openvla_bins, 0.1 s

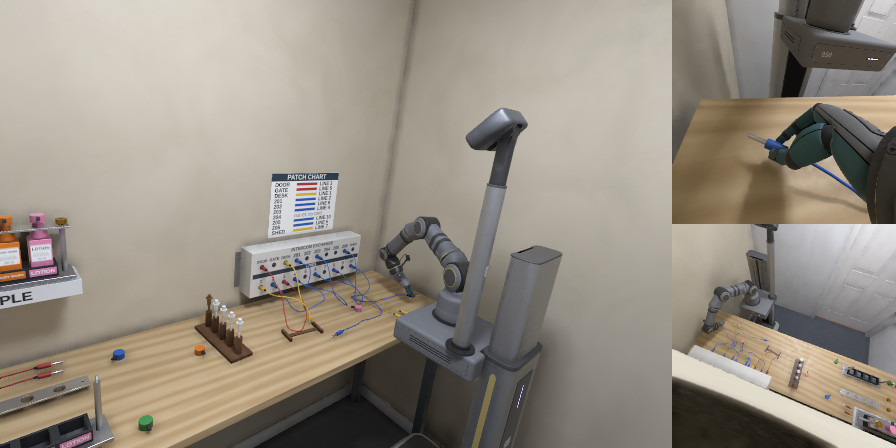R 345 323 1753, 43 82 37, 12 36 -93, 2, tips 13 28 104, 13 50 106, 5 37 54. Base. Camera 777, 11 -96 -26

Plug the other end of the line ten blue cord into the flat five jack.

128 119 130 140 140 141 0 128 128 128 128 128 128 128 129 128 128 128 128
